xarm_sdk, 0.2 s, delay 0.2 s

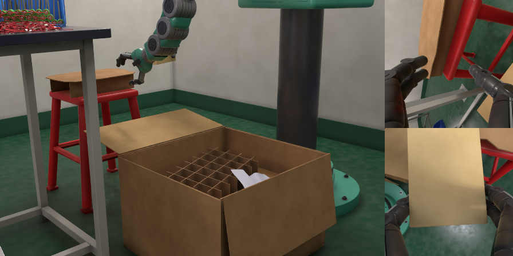R 460 -401 587, 38 33 -86, 65 -76 0, 92, tips 0 -57 146, 12 52 147, -12 52 147. L 686 -124 557, 38 -79 -48, -37 35 -86, 64, tips 0 41 146, 12 -40 146, -12 -41 146. Camera 1035 1577 815, -33 -91 -27, -94 34 -2
right.set_servo_cartesian([460.2, -400.9, 587.4, -179.8, -30.2, 40.1])
right.set_gripper_position(617)
right.move_thumb(0.0, -56.9, 145.7)
right.move_index(11.5, 51.6, 146.7)
right.move_middle(-11.5, 51.9, 146.7)
left.set_servo_cartesian([686.0, -123.7, 557.5, -119.3, -9.1, -149.3])
left.set_gripper_position(431)
left.move_thumb(0.0, 40.6, 145.6)
left.move_index(11.5, -40.2, 146.3)
left.move_middle(-11.5, -40.6, 146.3)

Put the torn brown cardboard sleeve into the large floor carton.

right.set_servo_cartesian([437.4, -496.0, 588.3, -179.9, -30.1, 23.1])
right.set_gripper_position(515)
right.move_thumb(0.0, -43.9, 146.5)
right.move_index(11.5, 39.4, 146.8)
right.move_middle(-11.5, 39.6, 146.7)
left.set_servo_cartesian([721.1, -173.0, 547.6, -112.3, 0.1, -158.0])
left.set_gripper_position(332)
left.move_thumb(0.0, 33.5, 145.6)
left.move_index(11.5, -32.0, 146.3)
left.move_middle(-11.5, -32.1, 146.3)
